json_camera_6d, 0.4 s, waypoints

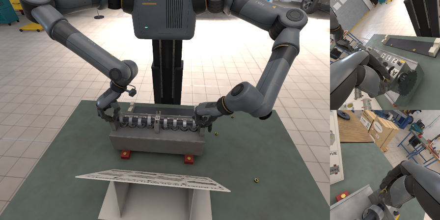R -228 32 706, 3 73 68, -93 26 -24, 6, tips 16 35 123, 24 57 124, 6 57 124, -13 41 60. L 160 53 677, 1 72 69, 86 34 -37, 5, tips 17 -36 123, 24 -57 124, 6 -57 124, -13 -40 60. Base. Camera 704, -2 -72 -69
{"right": {"position": [-0.228, 0.032, 0.706], "rotation": [0.357, 0.632, -0.688, -0.934, 0.261, -0.244], "gripper": 0.006, "thumb": [0.016, 0.035, 0.123], "index": [0.024, 0.057, 0.124], "middle": [0.006, 0.057, 0.124], "ring": [-0.013, 0.041, 0.060]}, "left": {"position": [0.160, 0.053, 0.677], "rotation": [0.507, -0.601, 0.618, 0.862, 0.345, -0.372], "gripper": 0.005, "thumb": [0.017, -0.036, 0.123], "index": [0.024, -0.057, 0.124], "middle": [0.006, -0.057, 0.124], "ring": [-0.013, -0.040, 0.060]}, "base": [0.000, 0.000, 0.000]}

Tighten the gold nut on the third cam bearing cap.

{"right": {"position": [-0.231, 0.034, 0.705], "rotation": [-0.463, 0.614, -0.639, -0.886, -0.302, 0.352], "gripper": 0.000, "thumb": [0.018, 0.045, 0.120], "index": [0.024, 0.054, 0.123], "middle": [0.006, 0.053, 0.122], "ring": [-0.013, 0.041, 0.058]}, "left": {"position": [0.160, 0.053, 0.676], "rotation": [0.986, -0.127, 0.107, 0.165, 0.683, -0.711], "gripper": 0.000, "thumb": [0.018, -0.045, 0.120], "index": [0.024, -0.052, 0.122], "middle": [0.006, -0.053, 0.122], "ring": [-0.013, -0.041, 0.057]}, "base": [0.000, 0.000, 0.000]}
